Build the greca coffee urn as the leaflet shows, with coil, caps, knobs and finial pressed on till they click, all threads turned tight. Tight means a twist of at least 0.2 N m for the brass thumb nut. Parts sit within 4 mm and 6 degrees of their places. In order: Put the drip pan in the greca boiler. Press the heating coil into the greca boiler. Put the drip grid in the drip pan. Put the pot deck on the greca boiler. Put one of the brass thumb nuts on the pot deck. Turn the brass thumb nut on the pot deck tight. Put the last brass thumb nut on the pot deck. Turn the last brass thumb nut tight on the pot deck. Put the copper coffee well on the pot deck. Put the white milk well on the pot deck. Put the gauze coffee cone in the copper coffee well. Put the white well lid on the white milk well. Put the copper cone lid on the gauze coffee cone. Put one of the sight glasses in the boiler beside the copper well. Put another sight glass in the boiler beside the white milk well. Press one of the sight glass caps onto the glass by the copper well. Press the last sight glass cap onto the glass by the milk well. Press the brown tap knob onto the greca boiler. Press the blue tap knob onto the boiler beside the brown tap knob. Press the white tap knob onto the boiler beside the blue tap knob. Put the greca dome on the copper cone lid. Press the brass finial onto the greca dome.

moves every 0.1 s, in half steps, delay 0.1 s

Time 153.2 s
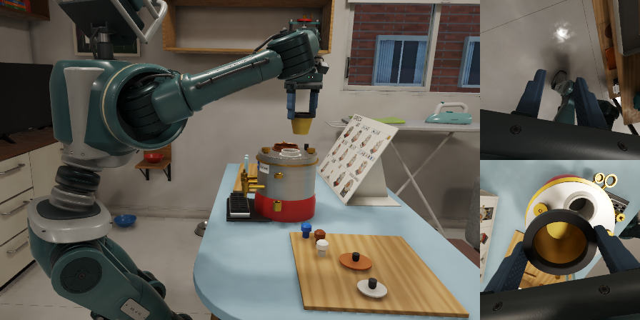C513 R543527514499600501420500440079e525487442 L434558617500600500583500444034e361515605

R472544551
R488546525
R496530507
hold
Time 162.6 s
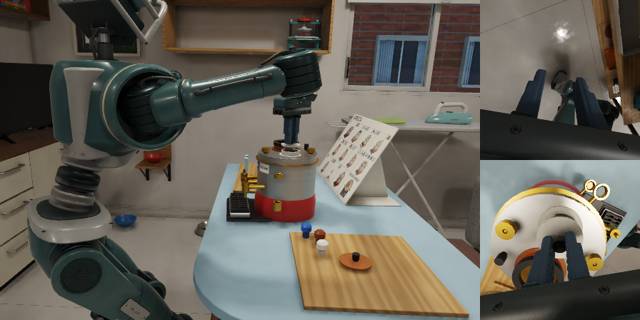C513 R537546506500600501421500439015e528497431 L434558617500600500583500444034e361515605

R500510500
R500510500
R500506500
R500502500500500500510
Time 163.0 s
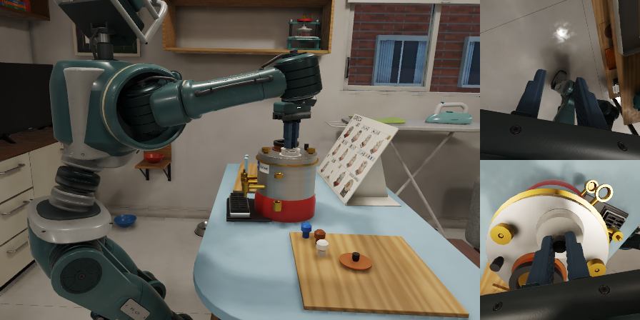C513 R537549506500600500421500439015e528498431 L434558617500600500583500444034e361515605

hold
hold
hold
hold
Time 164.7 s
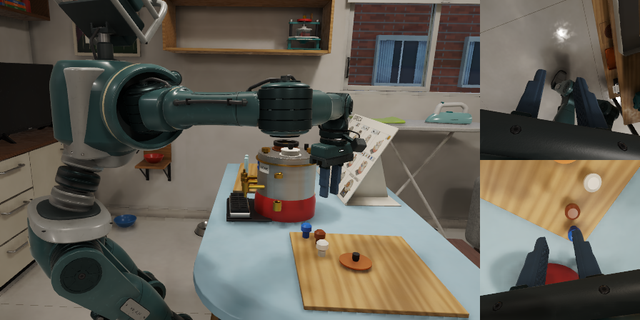C513 R557571458500600502421501439030e518511395 L434558617500600500583500444034e361515605

R541566395
R538564405
R527558433
R515548461
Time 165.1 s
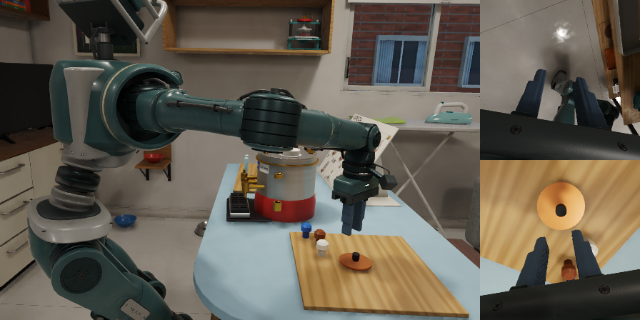C513 R566585437500600502421501439030e511515387 L434558617500600500583500444034e361515605

R508528484
hold
R499500502
hold
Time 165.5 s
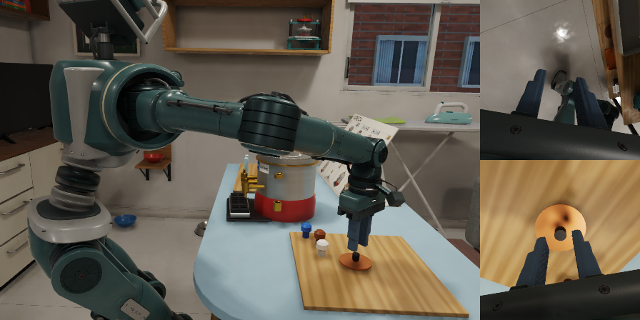C513 R567590434500600502421501439030e511516386 L434558617500600500583500444034e361515605

hold
hold
R500516500
R500532500
R500538500
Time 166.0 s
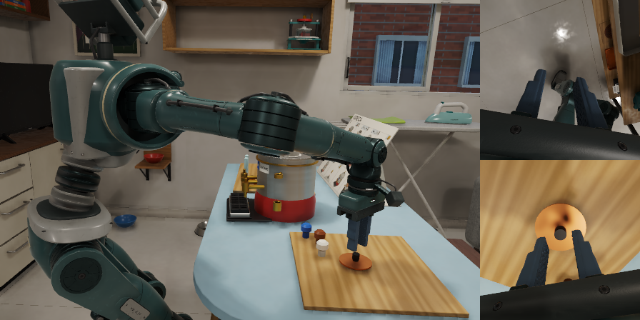C513 R567591434500600502421501439030e511517386 L434558617500600500583500444034e361515605

R499532502
R500518500
R500506500
hold
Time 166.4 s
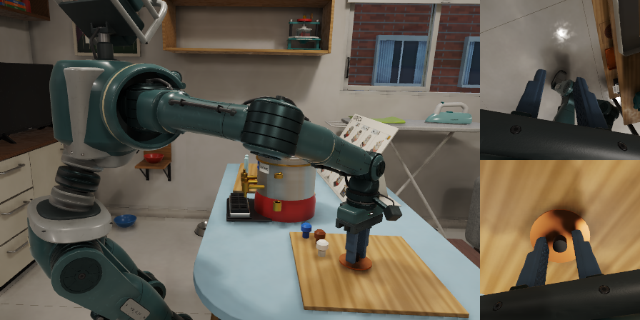C513 R567598434500600502421501439030e512518388 L434558617500600500583500444034e361515605

R500500500498500499482
hold
hold
hold
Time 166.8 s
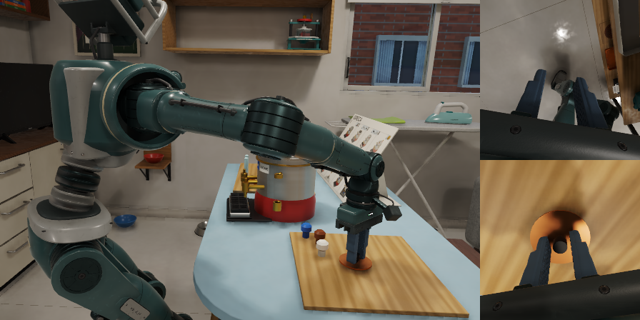C513 R567598434500600501421501439020e512518388 L434558617500600500583500444034e361515605

hold
hold
R497472505
R495442515
R494414526
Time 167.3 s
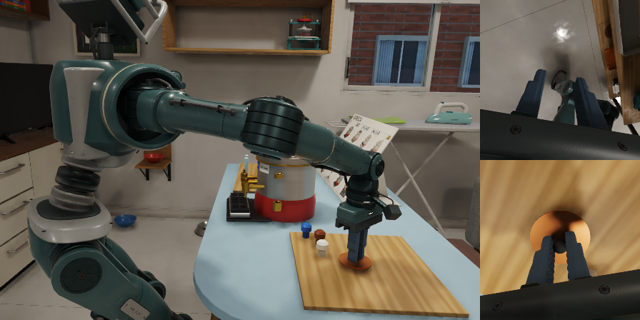C513 R567596435500600501421501439015e512517387 L434558617500600500583500444034e361515605

R489394535e500476500 Le500502500
R488384543
R485386548
R483394556
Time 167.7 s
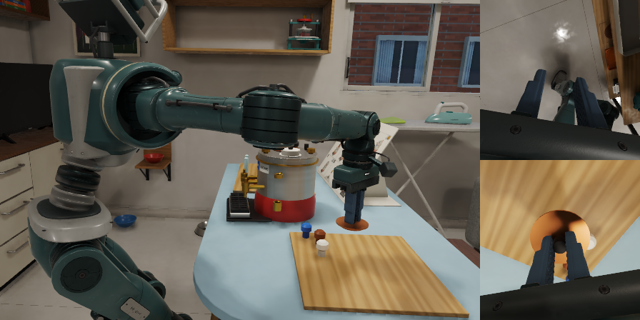C513 R564574442501600501421501439015e512513387 L434558617500600500583500444034e361515605

R480404568
R473418585e529464546
R470432597e532462556
R468444605
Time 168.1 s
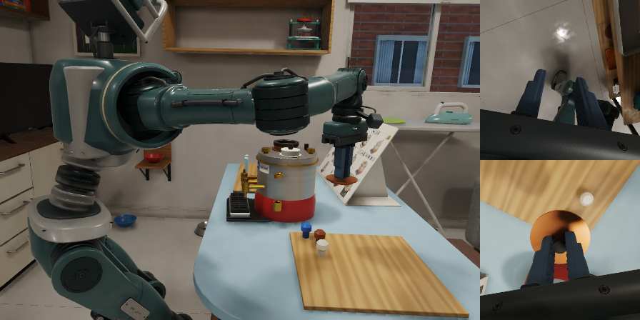C513 R559553456500600501421501439015e517507394 L434558617500600500583500444034e361516605

R465460612
R464470614
R464472614
R464474614e520470590
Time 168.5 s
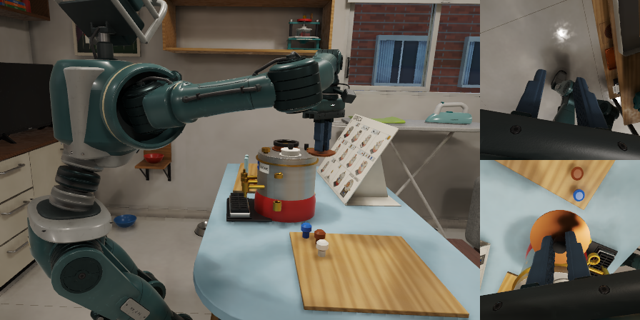C513 R552543480500600500421500439015e524501411 L434558617500600500583500444034e361516605

R465472616e513468596
R465472615e507474602
R463474615e499476605
R463486611e494482602
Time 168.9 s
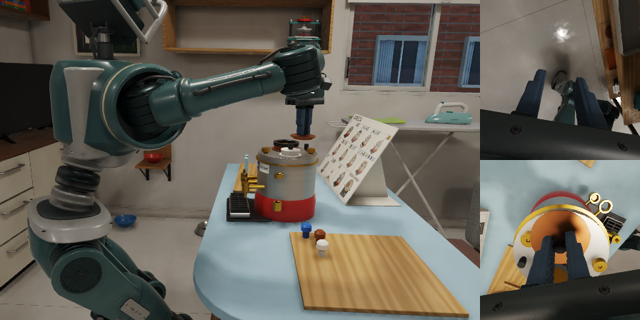C513 R544537505500600500421500439015e527495432 L434559617500600500583500444034e361516605

R467498602e490490598
R477522569
R490540533
R498530508
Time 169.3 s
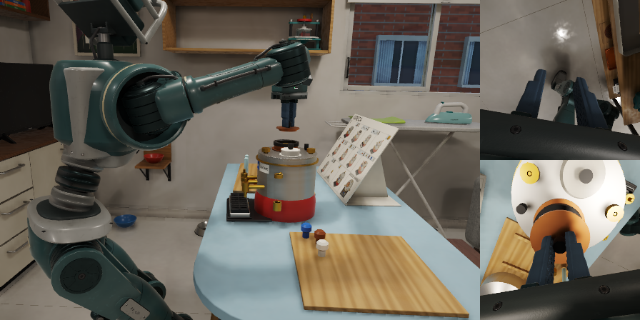C513 R536537525500600500421500439015e526493452 L434559617500600500583500444034e361516605

R500512500
hold
hold
R503512499
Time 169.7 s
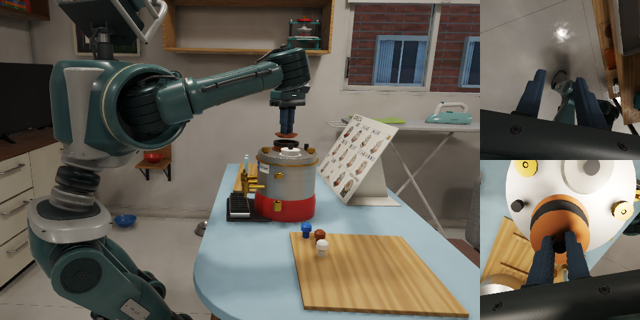C513 R536541527500600500421500439015e526494452 L434558617500600500583500444034e361516605

R503522499
R500522500
R500514500
R500512500
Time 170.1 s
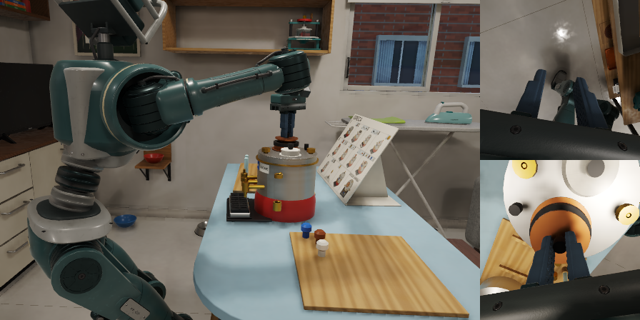C513 R537545526500600500421500439015e526496452 L434558617500600500583500444034e361516605

R500510500
R500506500
R500502500500500500510
R500500500500500500509
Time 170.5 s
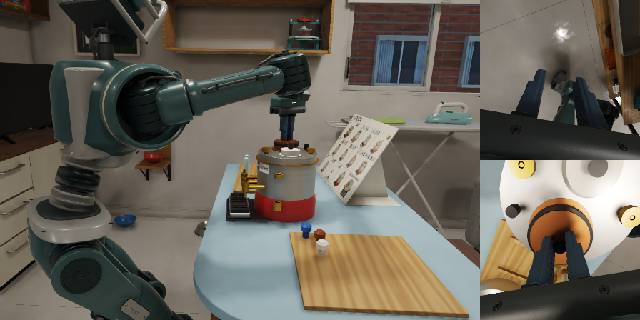C513 R536547527500600500421500439015e527497452 L434558617500600500583500444034e361516605

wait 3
R500500500
hold
hold
R499476497 L521502488500500500492
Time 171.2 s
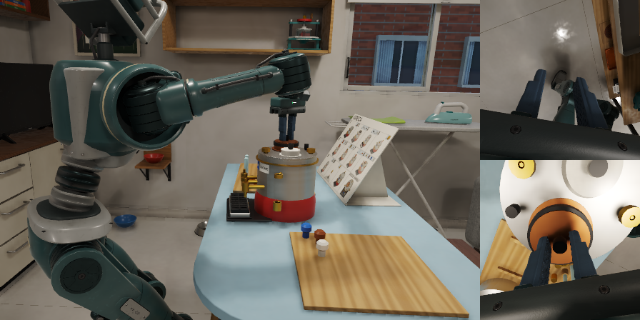C513 R536547527500600500421500439024e527497452 L434558617500600500583500444034e361516605

R499452488 L546502476500498500500e540496513
R500452455 L572504462e566494520
R497468420 L591506451500496500500e584500519
R497494398 L600506447500496500500e598502515
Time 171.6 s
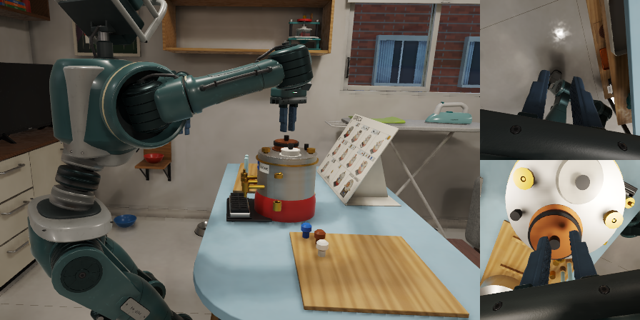C513 R536538520500600500421500439024e527493448 L446559611500600500583500445026e370515607

R497514389 L602504448500496500500e601500508
R495526384 L601506445500496500500e604500502
R495528384 L601506445
R495528384 L603506446501496498500
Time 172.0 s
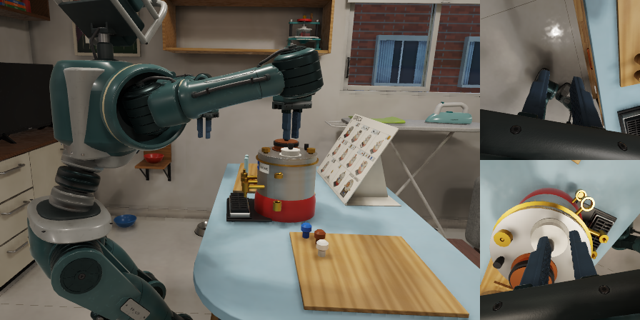C513 R535541496500600501421501439024e527496424 L468560599499600500585501447026e392516609

R495528384 L603508446
R496526386 L600508447500496500500
R494526386497500501500 L600506447500496500500
R494528386 L597506448e594494455
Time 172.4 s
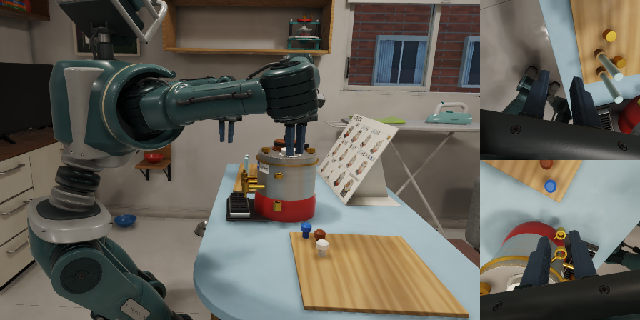C513 R535547471500600501421501439024e520504400 L490562588499600500586501450026e415516604

R495528384 L591512451501498498500e588492450
R495526384 L563522467501498498500e558504460
R494526386 L530530484
R493524387 L511524496
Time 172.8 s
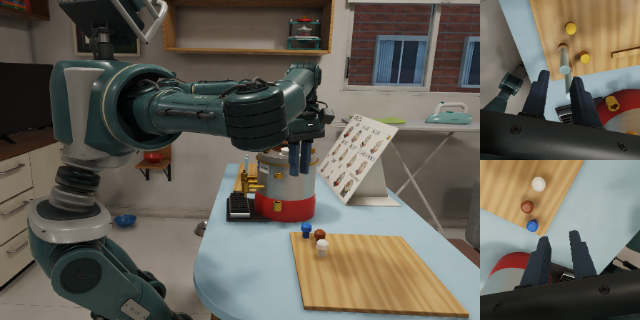C513 R534553446500600501421501438024e505512381 L507565579499600501587501451026e433516594

R494522394
R497520416
R498514441497500501500e457520479
R499506470e483516494
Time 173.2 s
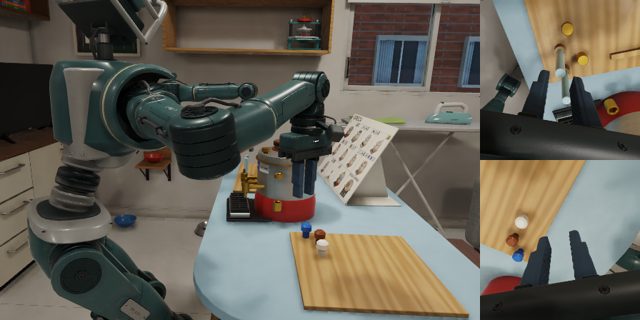C513 R533558425500600501421501438024e488520369 L508567579500600501587501451026e434518593

R500502491e495504497
Re500498500
hold
hold
